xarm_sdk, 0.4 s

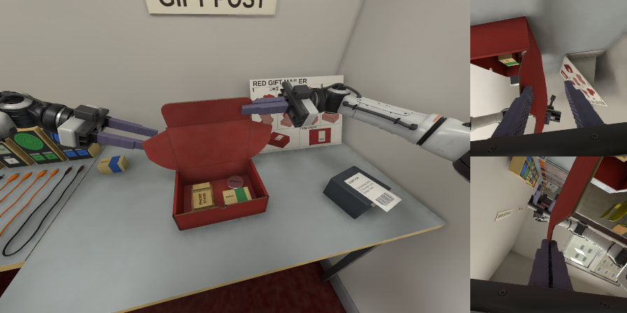R 530 -96 271, -7 100 0, -95 -7 -31, 2. L 558 168 183, 6 -90 -42, 100 6 0, 56. Base. Head -9 40. Camera 154 -13 433, 76 -11 -64, -15 -99 0
right.set_servo_cartesian([529.5, -96.2, 270.7, -90.1, 71.9, 4.1])
right.set_gripper_position(13)
left.set_servo_cartesian([557.7, 168.1, 182.8, 179.3, 64.9, 93.0])
left.set_gripper_position(372)
base.move(0.0, 0.0, 0.0)
head.move(-8.5, 40.2)

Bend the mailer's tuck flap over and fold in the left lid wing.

right.set_servo_cartesian([515.1, -96.9, 259.1, -90.0, 41.6, 3.9])
right.set_gripper_position(1)
left.set_servo_cartesian([525.2, 145.7, 183.2, 179.3, 65.0, 93.0])
left.set_gripper_position(374)
base.move(-0.1, 0.1, 0.0)
